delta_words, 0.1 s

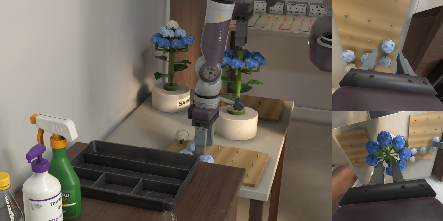R 242 416 1647, 1 100 0, -30 0 -95, 25. L 119 644 1363, 0 100 0, -36 0 -93, 54. Base. Camera 1446, 1 37 93, 100 -2 0

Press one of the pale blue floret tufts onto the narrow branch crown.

R right 5 up 4 away 17 tipaway 0 L right 0 B500500500
